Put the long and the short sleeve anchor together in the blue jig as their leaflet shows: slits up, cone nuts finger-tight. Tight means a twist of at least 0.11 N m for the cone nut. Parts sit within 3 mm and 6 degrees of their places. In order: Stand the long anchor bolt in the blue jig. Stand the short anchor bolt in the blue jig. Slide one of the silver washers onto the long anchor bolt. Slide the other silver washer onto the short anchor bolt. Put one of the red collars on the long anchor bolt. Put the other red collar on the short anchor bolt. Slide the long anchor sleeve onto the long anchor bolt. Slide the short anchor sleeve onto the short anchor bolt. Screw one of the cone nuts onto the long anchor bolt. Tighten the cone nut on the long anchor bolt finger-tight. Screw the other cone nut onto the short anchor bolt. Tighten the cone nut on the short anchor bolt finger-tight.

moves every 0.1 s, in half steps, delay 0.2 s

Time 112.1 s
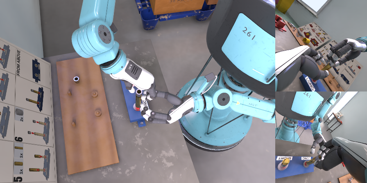C563 R504647325501600499598499482023t515528624i523566625m506566625e489597395 L510656323407500538538500593031t515477624i521430625m504430625e633673321

R500500497502388504500e544488401 L489498505e489498505
R501500498502388504500e546468412 L489500505e488498499
R501498498501388506500e546456429 L489500505e487498493
R498498499501400506500 L492500504e488498489
R497498500500418503500e524476470 L492500504e491496489
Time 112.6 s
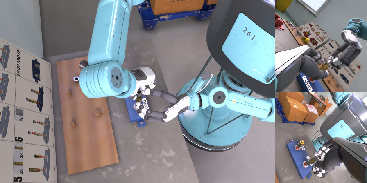C563 R504648325501600499559500580023t515528624i523566625m506566625e500593372 L506656324407500538538500593031t515477624i521430625m504430625e630673322

R497500500500450503500 Le494498491
R497498500500480503500 L497500500
hold
hold
Rt500501500m500499500 Lt500499500m500501500
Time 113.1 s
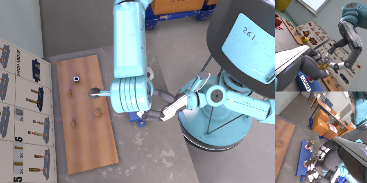C563 R504647325500600500532500595023t515528624i523566625m506566625e503590368 L505657324407500538538500593031t515477624i521430625m504430625e628672320

Rt500505500i500495500m500495500 L502500501t500493500i500506500m500507500
R501500498500502500500i500490500 L502500501502498501500t500492500i500508500m500508500
Rt500504500i500493500m500495500 Lt500496500i500502500m500501500
R500500500500504500500t500504500i500495500m500495500 L500500500500500500500i500501500m500501500
R500502500500506500500t500501500i500499500m500499500 Lt500497500i500504500m500504500
R500502500500514500500t501504499i500498499m500499499 Li500504500m500505500
